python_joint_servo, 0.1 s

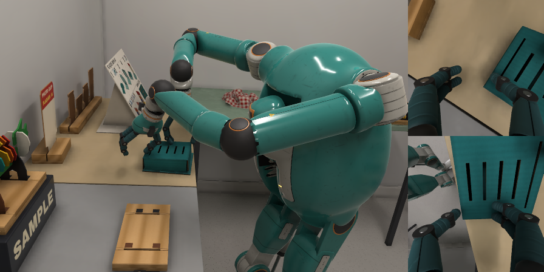R joints 69 86 -66 137 -91 78 -88, 300 -265 64, -5 2 -100, 90 -43 -5, 56, tips 0 -37 145, 12 36 147, -12 36 147. L joints 83 7 -61 73 -119 70 -100, 468 -220 67, 20 -43 -88, -98 -7 -19, 51, tips 0 34 145, 12 -34 147, -12 -34 146. Torso joints 478. Base. Camera 714 786 528, -40 -84 -37, -91 40 7
right.servo_j([1.200, 1.504, -1.152, 2.383, -1.586, 1.370, -1.530])
right.gripper.move(0.056)
right.move_thumb(0.000, -0.037, 0.145)
right.move_index(0.012, 0.036, 0.147)
right.move_middle(-0.012, 0.036, 0.147)
left.servo_j([1.453, 0.119, -1.056, 1.282, -2.068, 1.229, -1.747])
left.gripper.move(0.051)
left.move_thumb(0.000, 0.034, 0.145)
left.move_index(0.012, -0.034, 0.147)
left.move_middle(-0.012, -0.034, 0.146)
torso.move(0.478)
base.move(0.000, 0.000, 0.000)

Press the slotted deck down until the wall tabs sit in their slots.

right.servo_j([1.204, 1.506, -1.145, 2.364, -1.547, 1.374, -1.555])
right.gripper.move(0.064)
right.move_index(0.012, 0.044, 0.148)
right.move_middle(-0.012, 0.044, 0.148)
left.servo_j([1.451, 0.116, -1.067, 1.282, -2.083, 1.226, -1.740])
left.gripper.move(0.059)
left.move_thumb(0.000, 0.042, 0.146)
